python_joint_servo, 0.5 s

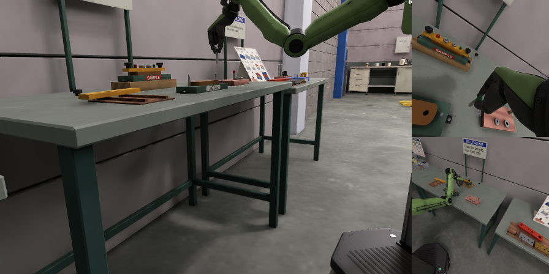R joints 50 32 83 -107 34, 600 -461 1012, -1 0 -100, 58 -81 -1, 0, tips 15 36 124, 16 56 125, 7 44 63, -10 42 56. Torso joints 646. Base. Camera 827 725 944, -14 -96 -24, -99 15 -2
arm.servo_j([0.880, 0.561, 1.450, -1.862, 0.594])
arm.gripper.move(0.000)
arm.move_thumb(0.015, 0.036, 0.124)
arm.move_index(0.016, 0.056, 0.125)
arm.move_middle(0.007, 0.044, 0.063)
arm.move_ring(-0.010, 0.042, 0.056)
torso.move(0.646)
base.move(0.000, 0.000, 0.000)

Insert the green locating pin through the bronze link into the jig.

arm.servo_j([0.851, 0.392, 1.489, -1.787, 0.430])
arm.move_thumb(0.017, 0.053, 0.117)
arm.move_index(0.019, 0.040, 0.118)
